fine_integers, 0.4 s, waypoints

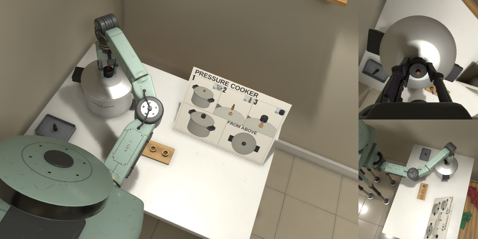R 807 216 954, 0 0 -100, 57 -82 0, 40. Base. Camera -121 -265 2185, 56 9 -83, 35 -93 13
80664,21573,95377,29943,9416,2,4034,0,0,0

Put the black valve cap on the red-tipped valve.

80684,21518,95275,31180,3642,7,3085,-9,1,1
